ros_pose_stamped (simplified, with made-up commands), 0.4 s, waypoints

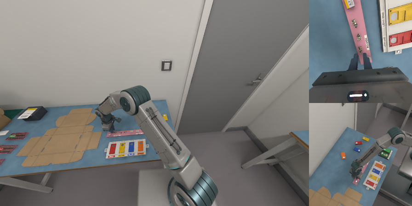R 460 444 40, 0 1 -100, -99 11 0, 16. Base. Camera 7 146 734, 73 -4 -68, -5 -100 0
pose: {position: {x: 0.4605, y: 0.4443, z: 0.0399}, orientation: {x: -0.667, y: 0.745, z: 0.003, w: 0.001}}
gripper: {position: 0.0155}
base: {forward: 0.0000, left: 0.0000, turn_left: 0.000}

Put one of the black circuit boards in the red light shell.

pose: {position: {x: 0.4600, y: 0.4440, z: 0.0223}, orientation: {x: -0.684, y: 0.730, z: 0.003, w: 0.001}}
